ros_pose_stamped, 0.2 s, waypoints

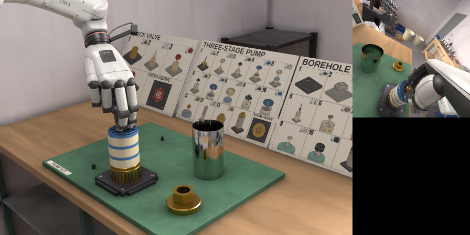R 567 133 187, -1 0 -100, -34 -94 0, 21, tips 21 45 176, 34 87 178, 9 89 178, -15 61 80, -31 59 72. Base. Camera -61 -712 594, 65 67 -36, 71 -71 -4
pose: {position: {x: 0.5669, y: 0.1332, z: 0.1875}, orientation: {x: -0.985, y: 0.172, z: 0.005, w: 0.000}}
gripper: {position: 0.0211}
thumb: {thumb_x: 0.0211, thumb_y: 0.0454, thumb_z: 0.1758}
index: {index_x: 0.0344, index_y: 0.0869, index_z: 0.1779}
middle: {middle_x: 0.0087, middle_y: 0.0886, middle_z: 0.1778}
ring: {ring_x: -0.0148, ring_y: 0.0609, ring_z: 0.0796}
little: {little_x: -0.0312, little_y: 0.0592, little_z: 0.0721}
base: {forward: 0.0000, left: 0.0000, turn_left: 0.000}

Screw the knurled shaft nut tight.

pose: {position: {x: 0.5640, y: 0.1332, z: 0.1895}, orientation: {x: -0.968, y: -0.250, z: 0.000, w: 0.001}}
gripper: {position: 0.0278}
thumb: {thumb_x: 0.0212, thumb_y: 0.0430, thumb_z: 0.1759}
index: {index_x: 0.0344, index_y: 0.0910, index_z: 0.1780}
middle: {middle_x: 0.0087, middle_y: 0.0920, middle_z: 0.1778}
ring: {ring_x: -0.0147, ring_y: 0.0606, ring_z: 0.0797}
little: {little_x: -0.0314, little_y: 0.0592, little_z: 0.0721}
base: {forward: 0.0008, left: 0.0003, turn_left: 0.000}
